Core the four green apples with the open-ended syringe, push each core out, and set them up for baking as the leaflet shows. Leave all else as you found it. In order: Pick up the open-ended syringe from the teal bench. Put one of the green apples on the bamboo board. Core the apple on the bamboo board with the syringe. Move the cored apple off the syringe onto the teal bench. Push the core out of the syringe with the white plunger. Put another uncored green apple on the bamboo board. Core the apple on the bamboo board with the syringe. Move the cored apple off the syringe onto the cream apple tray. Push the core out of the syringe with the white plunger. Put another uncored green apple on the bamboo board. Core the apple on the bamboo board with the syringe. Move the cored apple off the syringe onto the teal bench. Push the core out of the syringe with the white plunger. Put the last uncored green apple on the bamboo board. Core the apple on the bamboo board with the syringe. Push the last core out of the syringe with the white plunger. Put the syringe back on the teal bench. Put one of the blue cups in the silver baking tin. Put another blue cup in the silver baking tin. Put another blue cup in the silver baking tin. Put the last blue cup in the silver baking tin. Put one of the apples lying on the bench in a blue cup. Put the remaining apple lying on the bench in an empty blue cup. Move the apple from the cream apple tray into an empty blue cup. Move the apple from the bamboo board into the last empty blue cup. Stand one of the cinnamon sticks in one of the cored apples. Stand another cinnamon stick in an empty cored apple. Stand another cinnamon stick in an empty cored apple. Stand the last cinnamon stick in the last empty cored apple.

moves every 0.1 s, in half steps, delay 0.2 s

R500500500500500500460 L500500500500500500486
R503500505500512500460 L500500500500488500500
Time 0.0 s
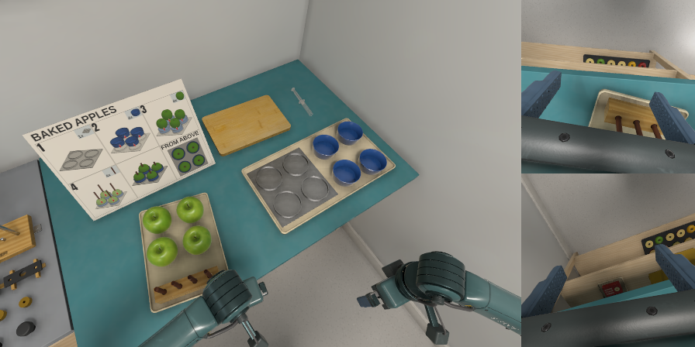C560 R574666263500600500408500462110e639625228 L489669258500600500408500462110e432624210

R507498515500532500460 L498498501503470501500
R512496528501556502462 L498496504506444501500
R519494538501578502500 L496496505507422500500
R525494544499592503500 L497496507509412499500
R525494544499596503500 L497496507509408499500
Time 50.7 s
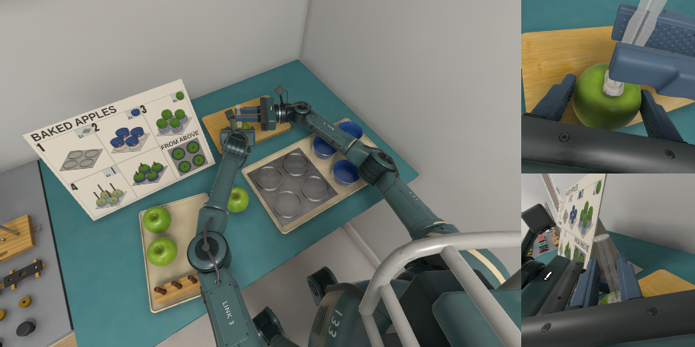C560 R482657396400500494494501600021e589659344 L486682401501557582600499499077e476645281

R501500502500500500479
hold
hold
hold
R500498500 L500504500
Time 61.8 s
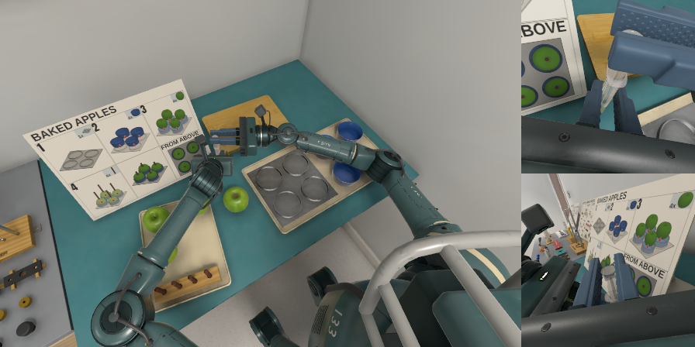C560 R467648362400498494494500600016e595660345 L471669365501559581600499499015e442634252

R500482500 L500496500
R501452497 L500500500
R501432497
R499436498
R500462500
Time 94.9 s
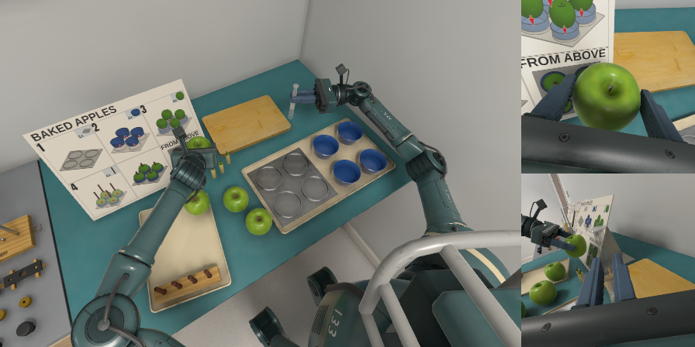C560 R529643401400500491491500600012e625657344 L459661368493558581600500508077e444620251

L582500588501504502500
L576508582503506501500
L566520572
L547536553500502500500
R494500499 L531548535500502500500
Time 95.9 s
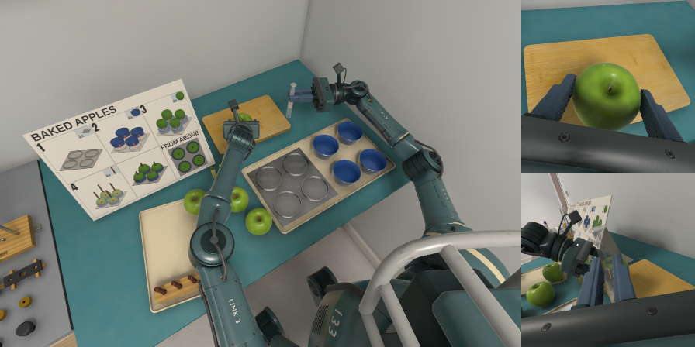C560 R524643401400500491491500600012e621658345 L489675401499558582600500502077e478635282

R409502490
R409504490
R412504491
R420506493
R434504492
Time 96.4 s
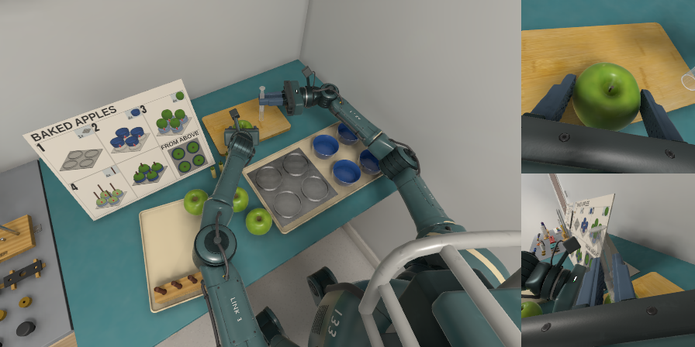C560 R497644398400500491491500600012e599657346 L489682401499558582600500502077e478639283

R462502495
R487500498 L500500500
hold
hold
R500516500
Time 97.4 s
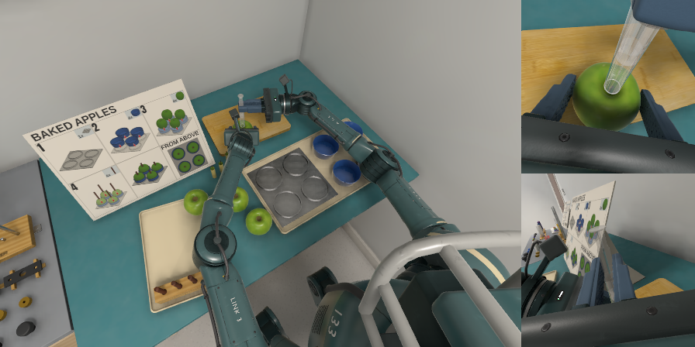C560 R486650397400500491491500600012e590658345 L489682401499558582600500502077e478639283

R500546500499500498503
R500560500
R501572502
R501578502
R501586502498500489500
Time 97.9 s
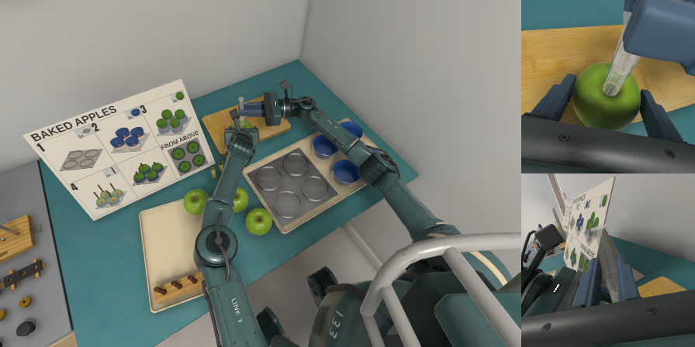C560 R486653396400496491491499600018e589661344 L489682401498557582600500502077e479640283

R501590502
R501594502
R501596502
R500600500
R503602501
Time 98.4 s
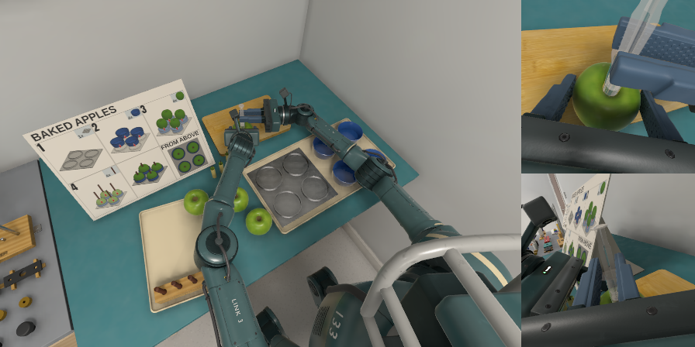C560 R486659396401495491491498600018e587664342 L489682401498557582600500502077e479640283

R503592501
hold
hold
hold
R500564500
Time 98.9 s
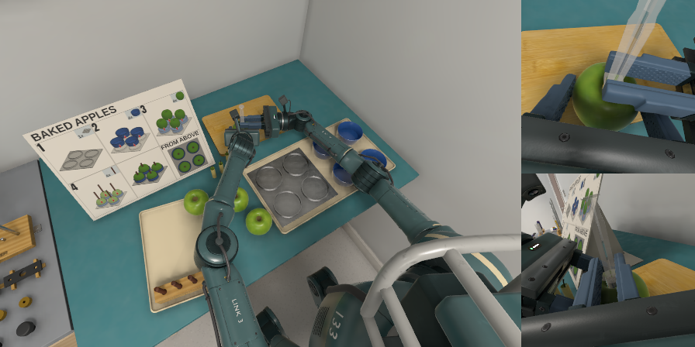C560 R486666397400495491491499600017e586666341 L489682401498557582600501502077e479640283

R502568499
hold
hold
R500544500
R500520500497500488504
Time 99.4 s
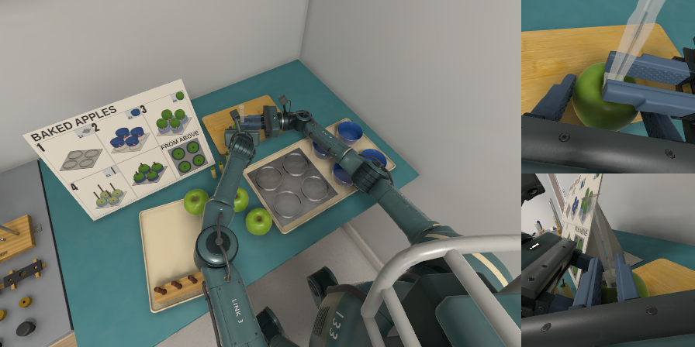C560 R486666397401495491491498600017e585666341 L489682401498557582600501502077e479640283

R498486501
R497452502
R494432501
R496446500
R498474501
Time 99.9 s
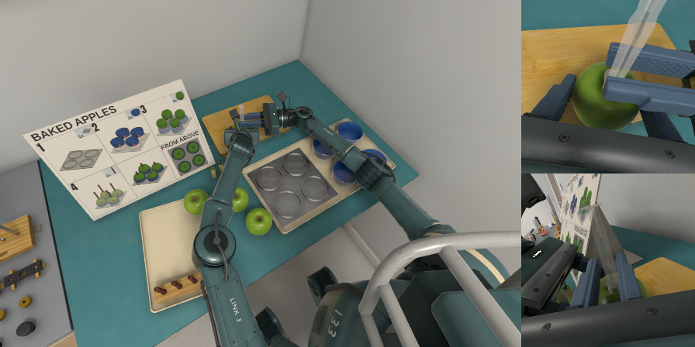C560 R485662397400500491491500600021e588664343 L489682401499557582600500501077e478639283

R499492503
hold
R500500500500500500479
hold
R500502500
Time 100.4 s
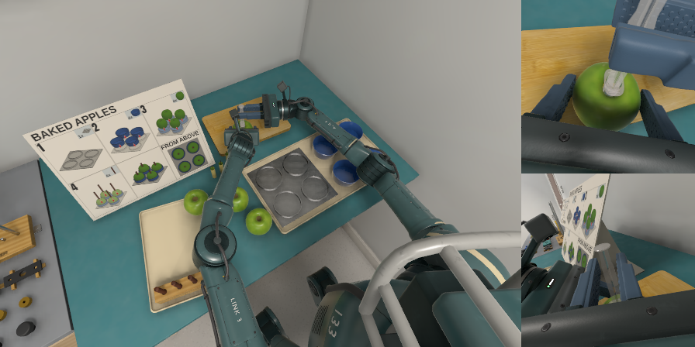C560 R485655397400500491491500600021e589660344 L489682401499557582600500502077e478639283

hold
hold
hold
R500498500
R500482500 L500512500
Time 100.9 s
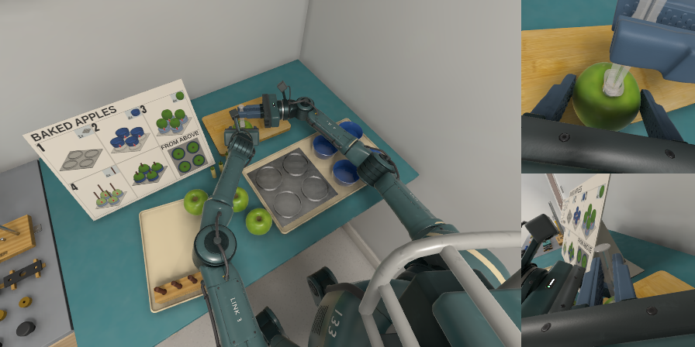C560 R485655397400500492492500600012e589661344 L489682401499557582600500502077e478639283

R498462501e504476507 L500520500499500498500
R498442501e505468509 L499520498499500498500
R499426498499500506500 L498524497
R499422498
R500422500
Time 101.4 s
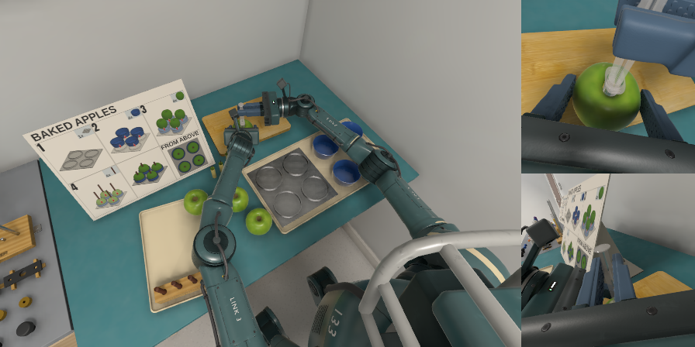C560 R485652397400503492492500600013e590657345 L489681402499556583600499501077e478639282

R500424500
R499422498
R500426500 L503528493
R500432500 L503522493
R500452500
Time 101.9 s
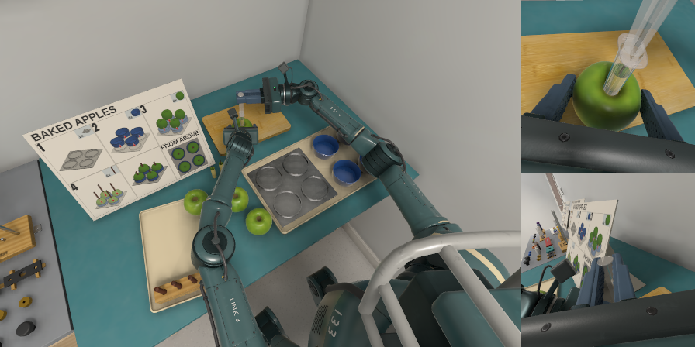C560 R485638397400503492492500600012e590651346 L488680402500555584600498502077e478639282

hold
R500516507499500498500 L501504502
hold
hold
L500500500
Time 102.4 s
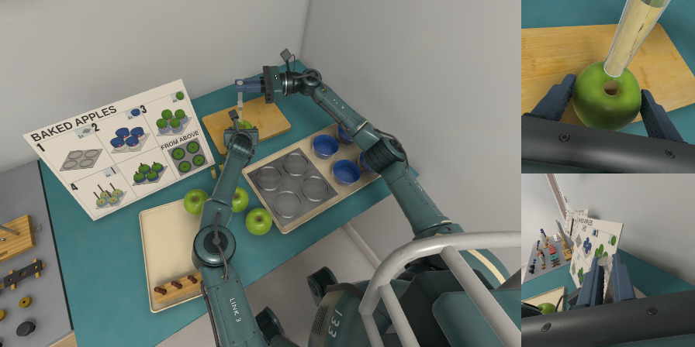C560 R485628396400500491491500600012e589646347 L488683401499557582600499502077e478640282

hold
R500504500
hold
hold
hold
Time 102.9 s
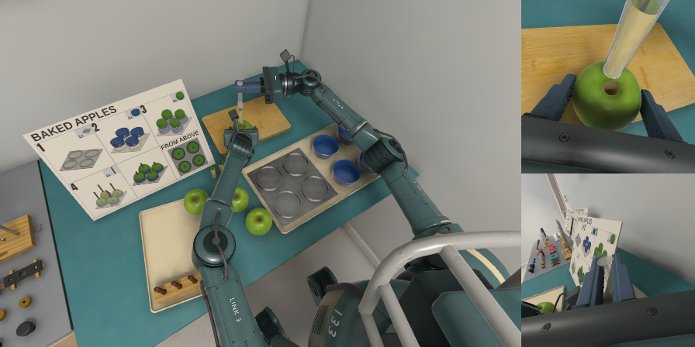C560 R485629396400500491491500600012e589646347 L488683401499557582600499502077e478640283

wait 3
L500500500500500500515
hold
hold
R500506500
L500492500
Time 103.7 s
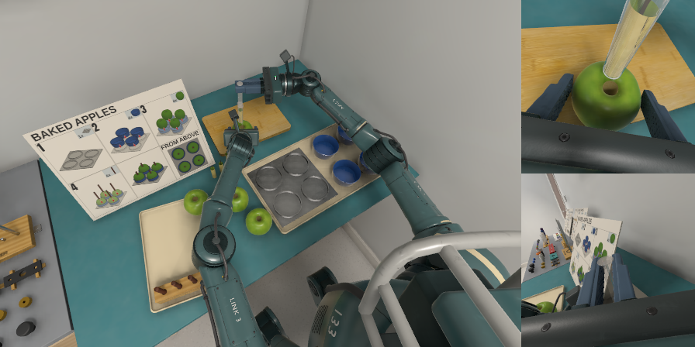C560 R485629397400500491491500600012e589647347 L488683401499557582600499502091e478640282

L500472500499500503500
R495500496 L494450499499500503460
R482500490 L482434490501500502460
R464502480 L461436479500500500460
R446500470 L443448469500500500460
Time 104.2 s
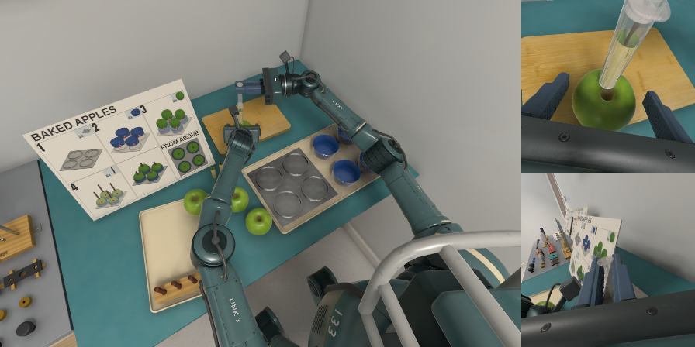C560 R485630396400500491491500600012e589647347 L488677401499558582600500502092e477637282

R440504467 L440464467500500500461
R448508473 L447476471
R465510482 L464486480
R485506491 L483494492
hold
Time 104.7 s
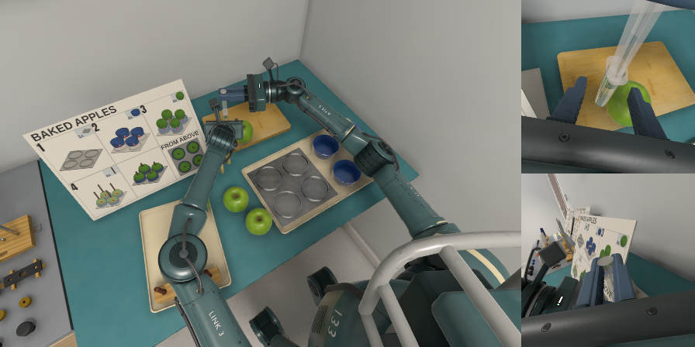C560 R472631389400500491491500600012e582647345 L475665394498557582600500502046e465629275

hold
L500500500500500500466
hold
hold
hold
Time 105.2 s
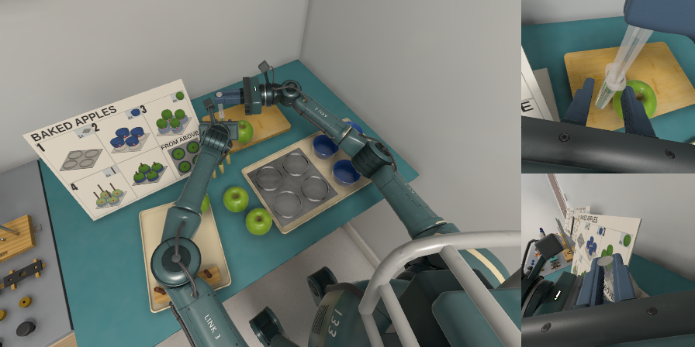C560 R470632388400500491491500600012e581648344 L473664392498557582600500502031e463629273

hold
R500500500
R500500500500500500515
hold
hold
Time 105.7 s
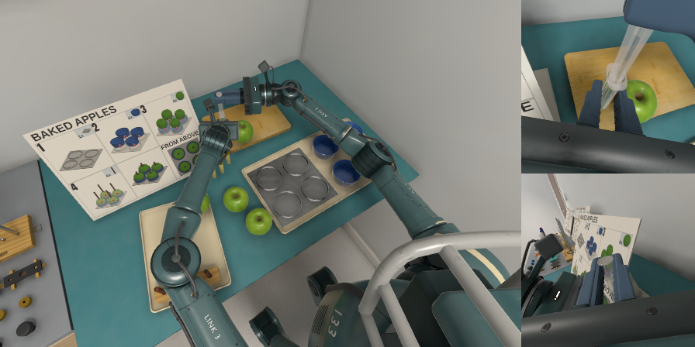C560 R470632388400500491491500600012e581648344 L473664392498557582600501502016e463629273

R500500500
R500496500
R500482500
R500476500500500500473
R500484500
